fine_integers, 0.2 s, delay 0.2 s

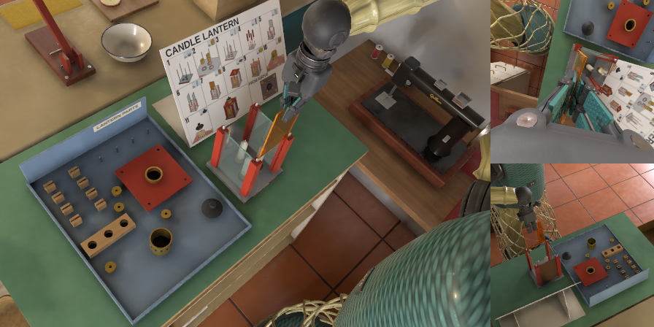R 527 -209 338, -1 6 -100, 99 -15 -2, 3. Base. Camera 356 394 1056, 19 -50 -85, -79 -59 17
52692,-20865,33764,-23415,-20119,-474,258,0,0,0

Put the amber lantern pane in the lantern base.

52554,-20994,33207,-23462,-20165,-497,1,5,2,4
